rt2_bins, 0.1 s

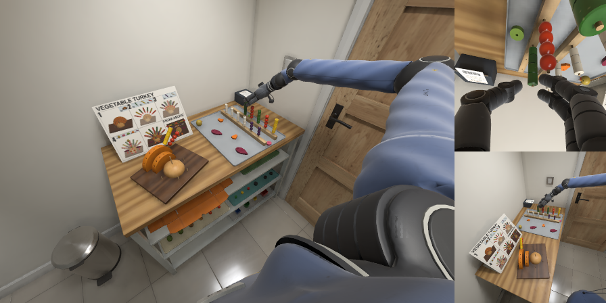R 918 -688 148, 69 23 -69, -34 94 -2, 27, tips 0 -26 176, 15 24 178, -15 24 178. Base. Camera 126 -52 662, 62 -37 -69, -51 -86 0

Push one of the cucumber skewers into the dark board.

0 130 129 123 128 128 128 208 128 128 128 128 128 128 128 128 128 128 128 128
